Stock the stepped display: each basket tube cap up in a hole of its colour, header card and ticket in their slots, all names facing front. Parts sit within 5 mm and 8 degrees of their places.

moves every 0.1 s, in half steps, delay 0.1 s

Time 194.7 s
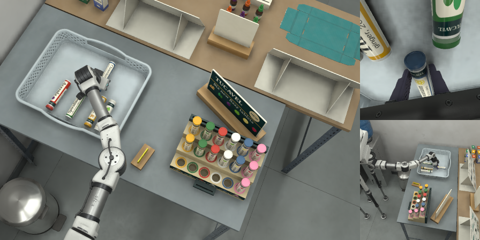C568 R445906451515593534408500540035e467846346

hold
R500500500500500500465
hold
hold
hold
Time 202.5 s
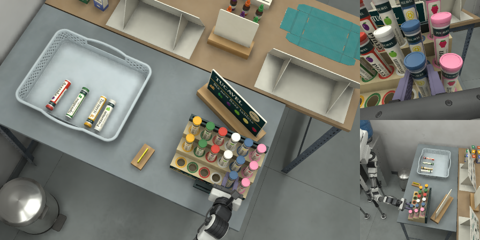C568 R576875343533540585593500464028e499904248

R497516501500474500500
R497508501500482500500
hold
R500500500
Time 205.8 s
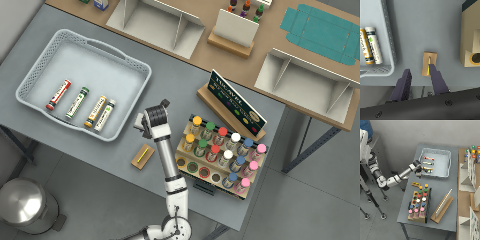C568 R494864383487599511595515471035e521834289

R420540572475502501500e440482609
R421544570478504500500e433480605
R424544569480504499500e425490603
R424548569481504497500
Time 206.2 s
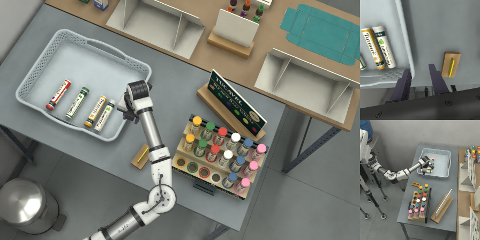C568 R477872398486599493594511467035e509830313

R426552569482506496500
R426556569484506497500
R428558565487506496500
R440554555489506495500
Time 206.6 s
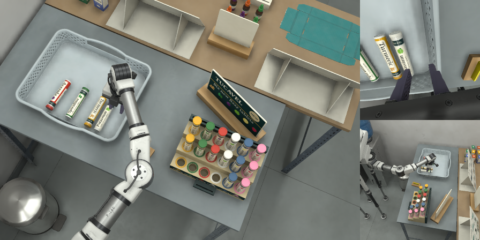C568 R462883412487597481593505462035e491833333

R452544543492504494500
R474526525
hold
hold
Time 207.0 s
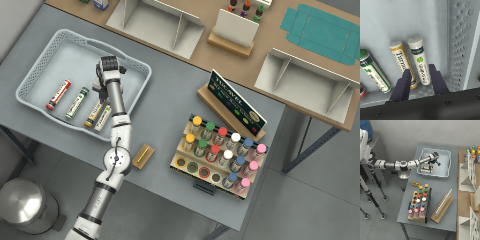C568 R454890419490596476592500460035e472837344

hold
R500524500
R498548499
R500558500
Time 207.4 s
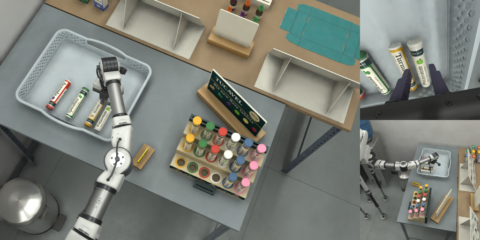C568 R454893419490597476592500460035e473837344

R500552500500502500500
R500546500
R501540498
R500524500
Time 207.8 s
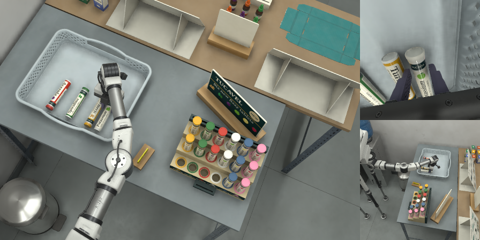C568 R454903419490597476591500459035e473843344

R500510500
hold
hold
R500500500500500500465
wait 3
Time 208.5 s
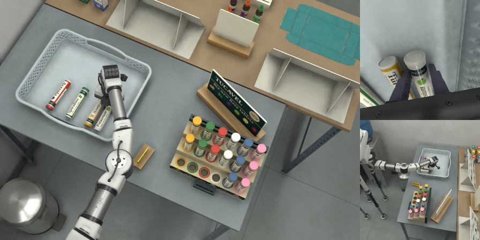C568 R454906419490597476591500459035e473844344

hold
hold
R500494500
R500468500
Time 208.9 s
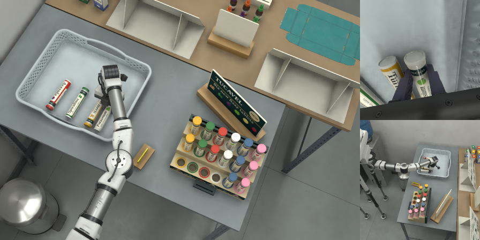C568 R454906419490597476591500459028e473844344

R503436499
R508414493502500501500
R516408481505500503500
R530410466509500504500
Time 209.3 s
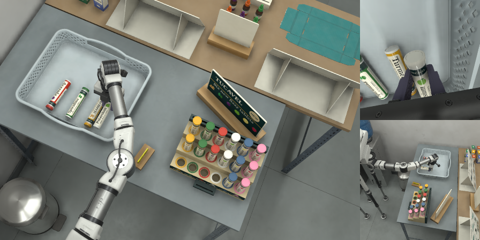C568 R455893418489597478591500459028e475839343

R544416450513500506500
R551422441515498505500
R553426437518496504500
R555430433518492504500
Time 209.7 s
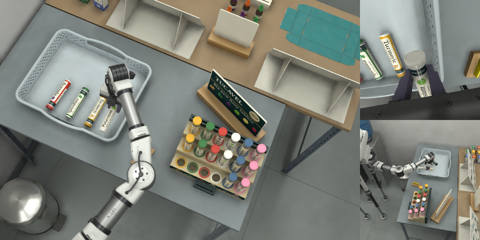C568 R464876408487598488592507461028e492831331

R559432431519490503500
R561436430521488502500
R561442430523486503500e566494401
R564448429524486501500
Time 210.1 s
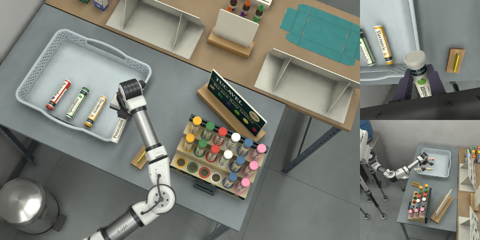C568 R475862394487599502594513469028e509825312

R567452428525486499500
R569454427527486500500
R570460425529484501500
R574466427530486499500
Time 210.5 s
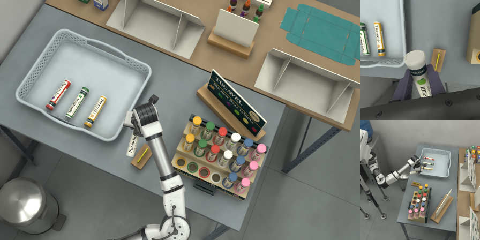C568 R489853379486597519597517481028e520826289

R576472428530488497500
R579478430533490496500
R583484431535492497500
R585490435535496497500
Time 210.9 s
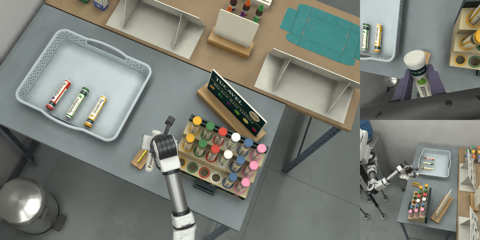C568 R504847364486591540598518494028e525833264

R588498439536502495500
R591506442537506493500e480590401
R593512447536510491500e473592415
R591518456534516490500
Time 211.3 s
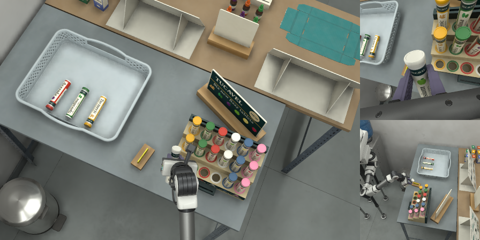C568 R523847351491578562599515496028e523849242

R587524463532520489500
R582526469529524490500
R579528476526526488500
R574532481525528486500
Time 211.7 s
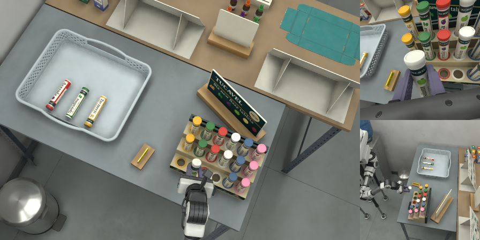C568 R540852344507563578598509484028e516867229

R571532486523528485500
R566532488520530486500
R563530491519530485500
R553528492516528486500
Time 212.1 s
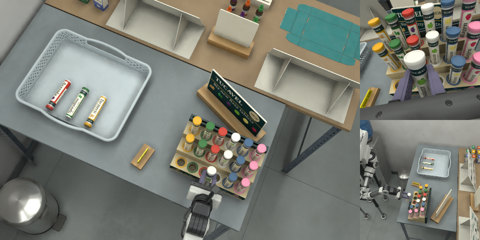C568 R555859340529548583594502466028e508880224

R539522497512522490500
R521512497507512495500
hold
hold
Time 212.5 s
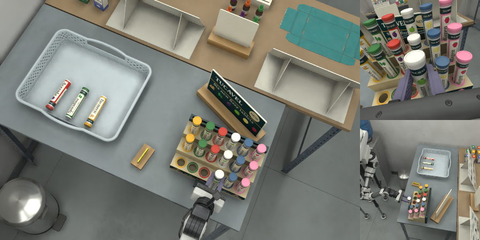C568 R562863339542540581589499454028e503889225

R499500502
R502502505
R511512523498502499500
R520524541496502500500
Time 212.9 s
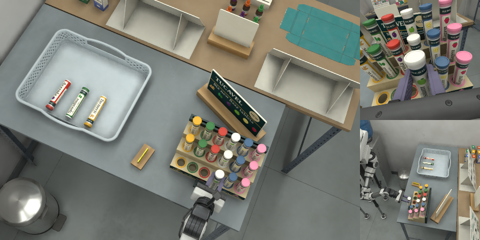C568 R562863340542540581589499454028e502889225

R520528545
R517526537
R512516526
R508510520
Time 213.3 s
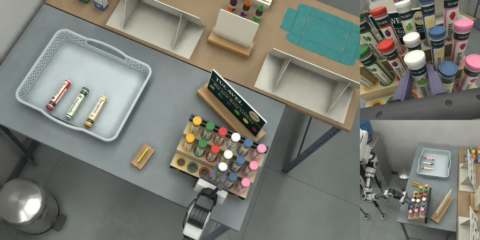C568 R566869349543542580589498454028e506889231

R508504515
R507502512
R503502508
R499502502503500499500
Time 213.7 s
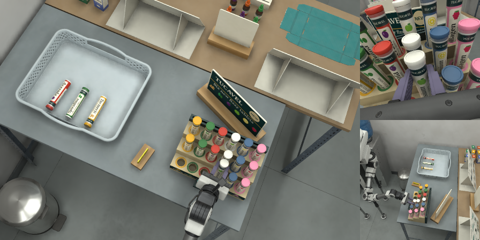C568 R567870352543542580588499453028e507889233

R497504492509500495500
R495506484514500494500
R492514480517500493500
R493520483517498493500
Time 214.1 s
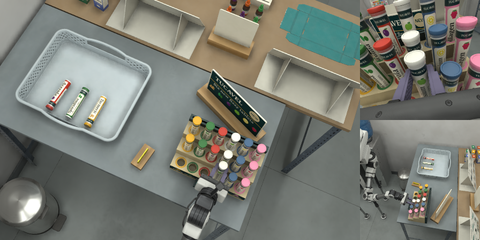C568 R567871350544535582588499453028e503893232

R496526489512498495500
R498528495505500498500
R498524499
R500516500
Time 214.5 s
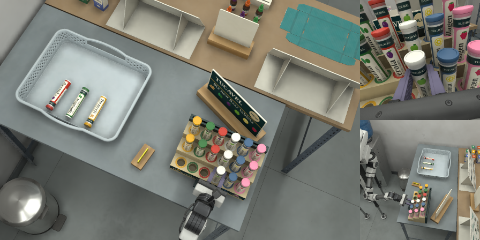C568 R566876348545528585589500454028e496901231

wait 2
R500500500
hold
R500500500500500500510
R500500500500500500507
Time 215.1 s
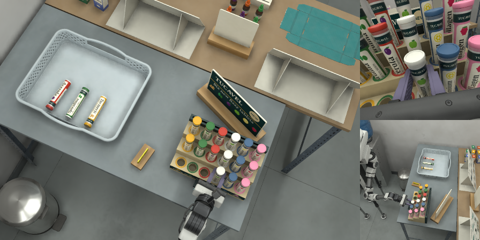C568 R566878348545528585589500454028e495902231

hold
hold
hold
Re491514513
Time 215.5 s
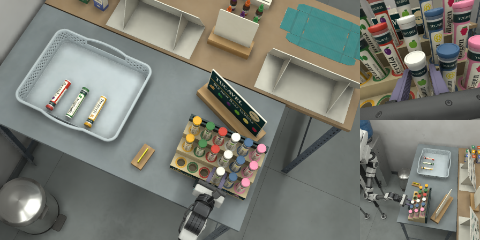C568 R566878348545528585589500454035e495902231

Re482530531
Re476538544
R500500500e477538547
R499498497e478532540
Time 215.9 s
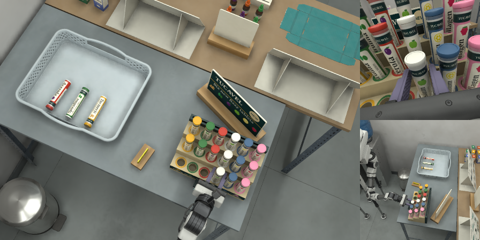C568 R566878348545528585589500454035e492907236

R493496488e481522520
R486490473
R479486456
R473474451496500498500
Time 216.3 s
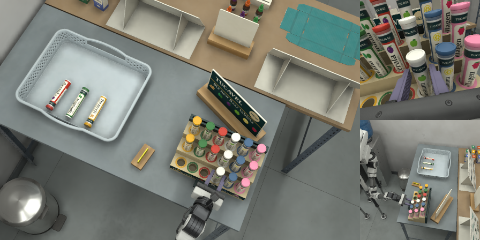C568 R564877344545528585589500454035e488912241

R469446463486496493500
R469428481476492486500
R465438498470488483500
R458462513469484482500
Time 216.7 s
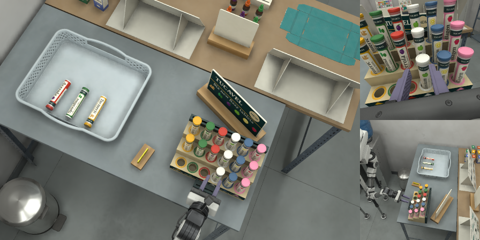C568 R558866338544535583590489457035e491908235

R448480524469480482500
R440490531470476483500
R432498538472474484500e539450502
R424502545475470483500e538452510
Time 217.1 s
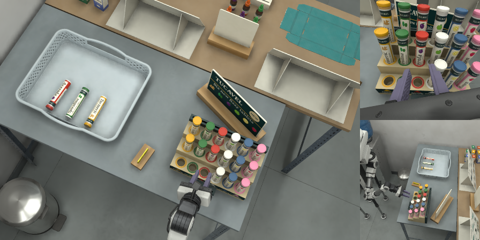C568 R547861343537548580592470475035e502896233

R420504550478468485500
R415504552482466487500
R413504555485464486500
R409504558486464484500
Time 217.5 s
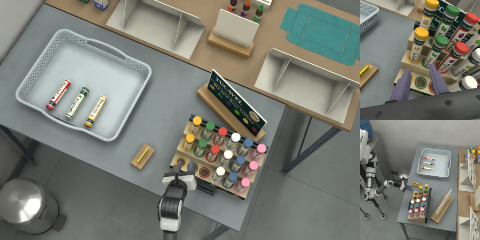C568 R530862353525556579591459501035e509887236

R407506559487462485500
R407504559489462486500
R407506559491462487500
R407506559492462485500
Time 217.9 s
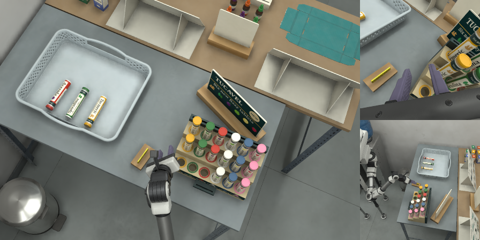C568 R512863366510561578582450528035e515881246

R407506559495462484500
R409504558495462484500
R410504556495464482500
R411504554495464482500
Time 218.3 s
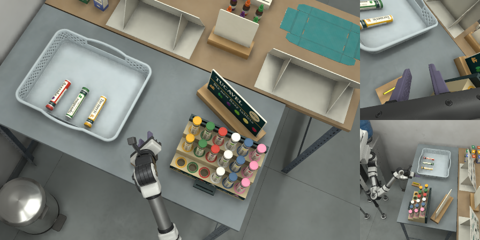C568 R493864378497565576565444551035e519875259

R411506554497464483500
R412506553498464481500
R415506552497464479500
R415506550497464479500
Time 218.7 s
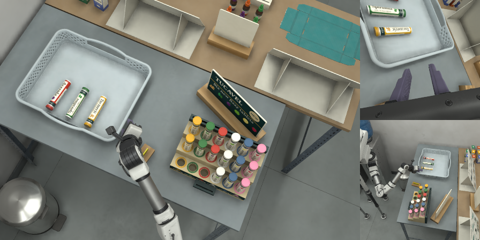C568 R475865389487568572542438566035e521868274

R416506548497464479500
R420506545497466479500
R421506544498466477500e476470582
R422508542498466477500
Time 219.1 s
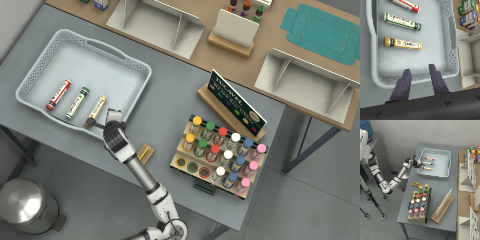C568 R458866399480573566515436575035e519860291

R423510543497468474500
R427508540497468474500
R428508538497468474500
R431510537497470474500
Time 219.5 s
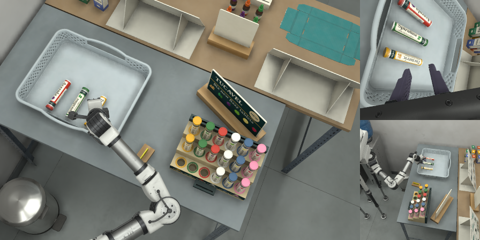C568 R442868408479578559485438577035e512852307

R431510535496470471500
R433512532496470471500
R436512531494472471500
R438514530494472471500
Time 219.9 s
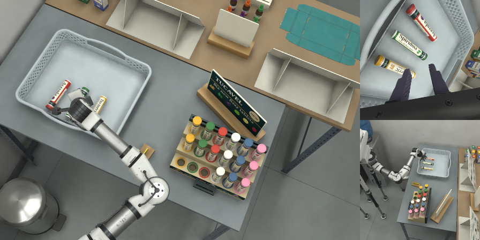C568 R429871415483583552457446572035e503844322

R439512528494472471500
R441516525493472470500
R444518524493474470500
R444520524493474470500
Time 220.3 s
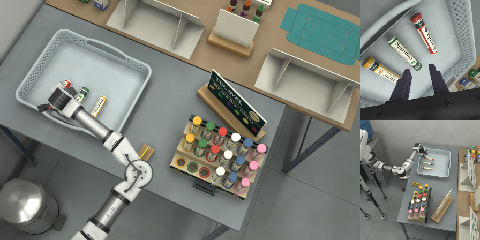C568 R416874421492589545434462564035e490837334

R447524521491476469500
R448530519491476469500e418490540
R451544518491476469500e417506537
R454556516490476471500e420510532
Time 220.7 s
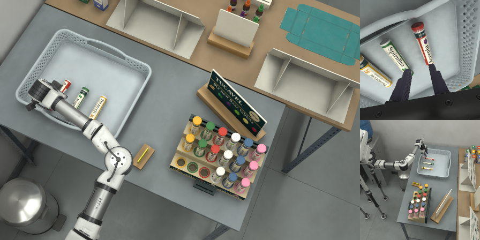C568 R405879425505592539417482553035e473833343

R463558513490480475500e427510526
R471546508494486481500e445508517
R485524504496492489500e469506509
hold
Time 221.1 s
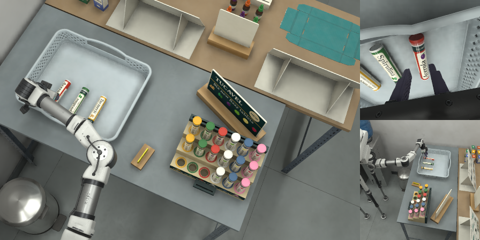C568 R398890428515593534409499542035e459835349

hold
hold
hold
R498526504500506500500
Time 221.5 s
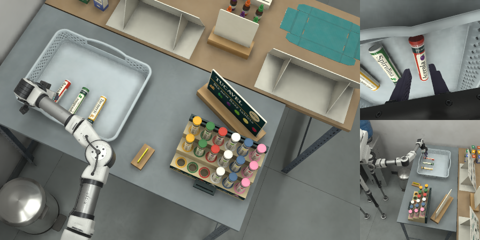C568 R398890428515593534409500542035e458835349

R497550505500510500500
R498560504500508500500
R499552502500504500500
R500546500
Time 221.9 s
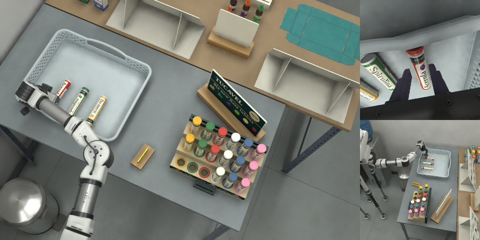C568 R398899429517593533411500546035e456839350

R498542499
R500526500
hold
hold
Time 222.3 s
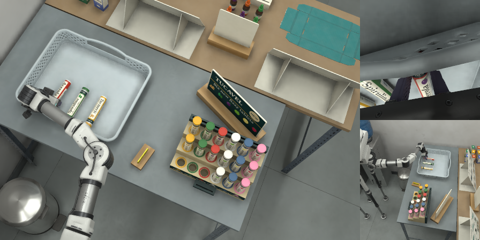C568 R398906429517593533411500546035e455843350

hold
hold
R500500500500500500465
hold
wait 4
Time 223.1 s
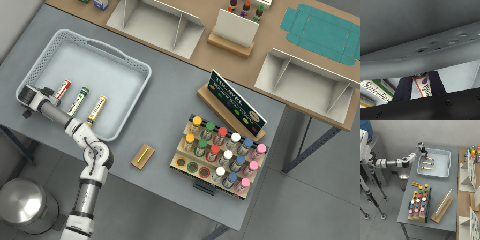C568 R398906429517593533411500546028e455843350

R500494500
R500466500
R500436500502502501500
R507418499505508503500
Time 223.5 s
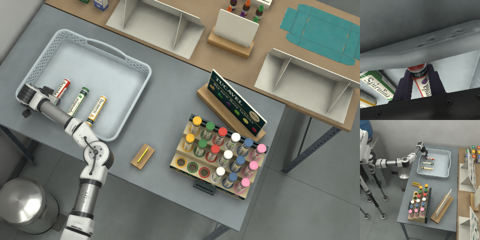C568 R398902429517593533411500546028e455841350

R516420499508516506500
R526438497511526510500e531480491
R533456496512532512500
R534468494514534513500
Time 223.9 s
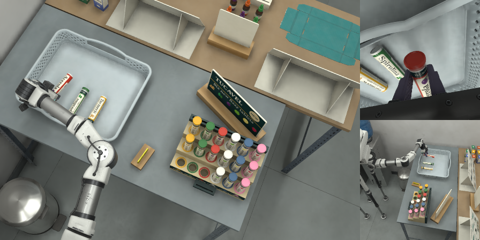C568 R402887428517592536419492558028e459834348

R536468495515536514500
R538468492515536514500
R538468490516536512500
R539468488516534512500
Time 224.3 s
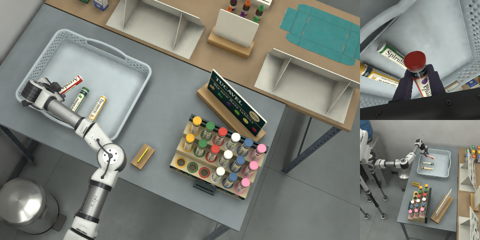C568 R409881427518589541437478575028e468833346

R540468486516534512500
R543468485514536513500
R544468484514536513500
R545470482514536512500
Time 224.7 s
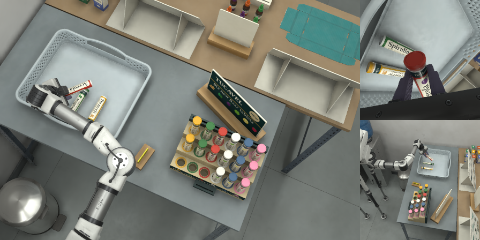C568 R417874424521586546460465584028e476831342

R546470478516536512500
R547470476516536512500
R551470474514536512500e538502476
R552470472515536510500e536500476
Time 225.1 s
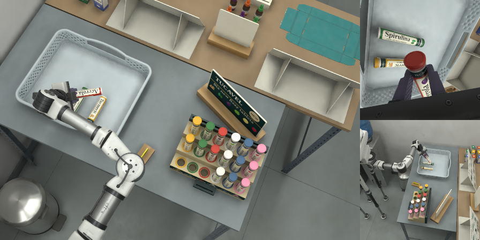C568 R427868419526583550486452587028e483829337

R553472468515536510500
R554472467515536510500
R558472464515536510500
R560474460516536508500
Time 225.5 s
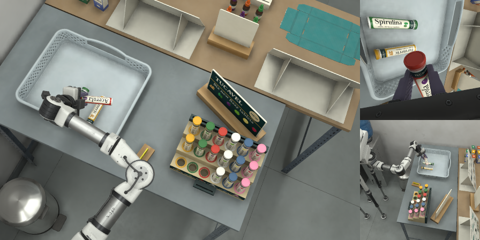C568 R438862412533579551511443581028e491829331

R561474458516536508500e538466459
R564476456516536508500e539456452
R566476452516536508500e538446445
R568478449516536508500e538462445
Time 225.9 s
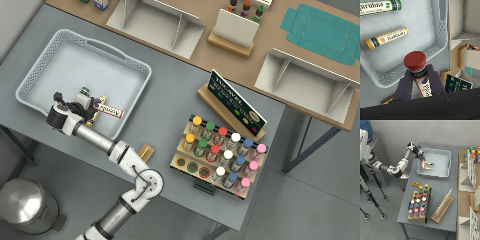C568 R450857404541575551534435568028e499823323

R570480448516536508500
R573482447516536508500e535476442
R577484444517536506500e535466433
R577486442520534505500e535474428
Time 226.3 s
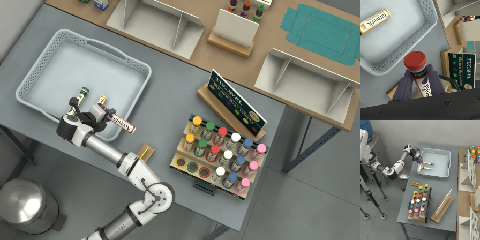C568 R465853393550572549553430548028e507817311

R578490440520534505500
R578492440521534508500
R580492441521534508500
R581496439523532507500e530490412
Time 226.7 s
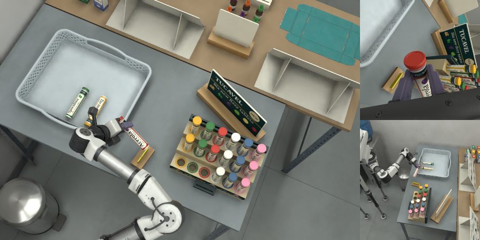C568 R481851380558567546565428523028e514815296

R583500440523532507500e523482407
R581502444525532508500e524502409
R582504447526530511500
R580508450526528511500
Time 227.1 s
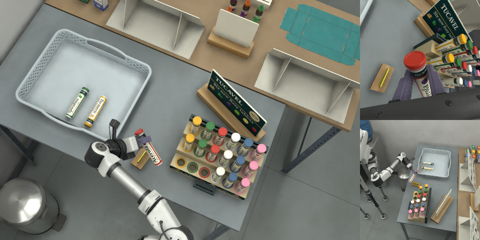C568 R497851368564563544571430496028e520814278

R580508450529528510500
R578510454529526510500
R577512457530524512500
R575514461529524514500
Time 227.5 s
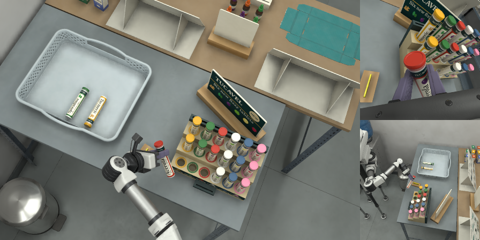C568 R514853358568559544573439469028e524823260

R574514463531522515500
R574516467531520515500
R573518469532520516500
R570520474532520516500
